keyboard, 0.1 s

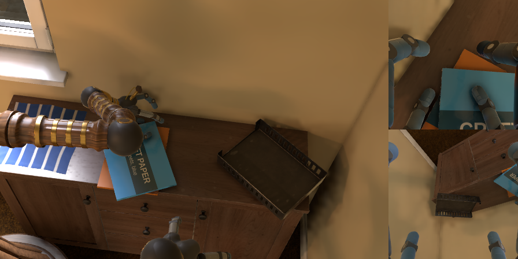R 33 1189 415, 18 94 29, -17 -26 95, 195, tips 0 -110 179, 109 0 179, 0 109 179, -109 0 179. L -98 1578 1137, 72 67 15, 67 -62 -41, 100, tips 0 60 179, 60 0 179, 0 -60 179, -54 5 177. Camera 1632, 4 82 57, 100 -5 0

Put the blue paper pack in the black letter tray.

L> ring -2 -1 0
